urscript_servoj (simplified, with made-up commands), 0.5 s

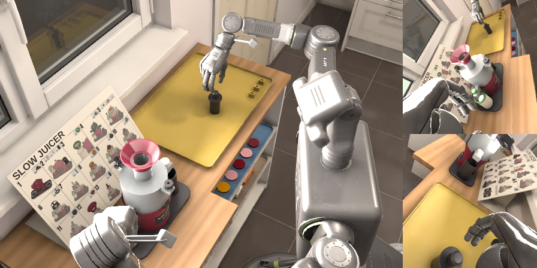R joints 80 98 -69 92 126 -79 -67, 359 -503 938, 0 0 -100, 51 86 0, 44, tips 15 17 124, 23 76 125, 7 76 125, -10 40 66, -21 39 59. L joints 102 49 -48 81 114 -107 -32, 460 259 1154, 0 0 -100, -20 98 0, 32, tips 15 -23 124, 24 -70 125, 6 -70 125, -10 -40 66, -22 -39 59. Torso joints 221. Base. Camera 261 667 1957, 8 -67 -74, -99 -13 0
right: servoj([1.3940, 1.7064, -1.2076, 1.6035, 2.1974, -1.3739, -1.1745])
right: rq_move(138)
right: set_thumb([0.015, 0.017, 0.124])
right: set_index([0.023, 0.076, 0.125])
right: set_middle([0.007, 0.076, 0.125])
right: set_ring([-0.010, 0.040, 0.066])
right: set_little([-0.021, 0.039, 0.059])
left: servoj([1.7799, 0.8582, -0.8383, 1.4197, 1.9852, -1.8625, -0.5517])
left: rq_move(171)
left: set_thumb([0.015, -0.023, 0.124])
left: set_index([0.024, -0.070, 0.125])
left: set_middle([0.006, -0.070, 0.125])
left: set_ring([-0.010, -0.040, 0.066])
left: set_little([-0.022, -0.039, 0.059])
set_torso([0.221])
set_base([0.000, 0.000, 0.0000])

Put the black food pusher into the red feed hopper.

right: servoj([1.3529, 1.7101, -1.2634, 1.6148, 2.2125, -1.2904, -1.2252])
right: rq_move(139)
right: set_thumb([0.015, 0.018, 0.124])
right: set_little([-0.022, 0.039, 0.059])
left: rq_move(170)
left: set_little([-0.021, -0.039, 0.059])
set_base([0.000, 0.000, 0.0002])
